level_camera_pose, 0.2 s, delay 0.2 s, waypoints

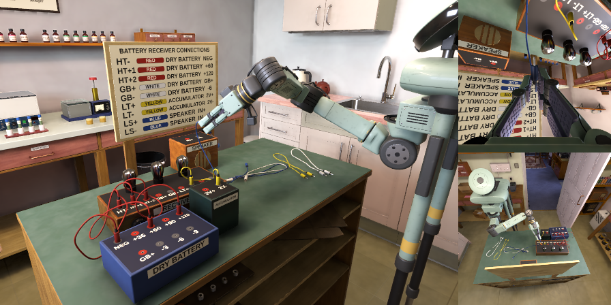R -64 238 895, -71 64 30, -39 0 -92, 10. Base. Camera 482, 0 35 94, 100 -1 0
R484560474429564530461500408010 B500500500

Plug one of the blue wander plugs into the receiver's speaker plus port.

R470578466431566529461499408009
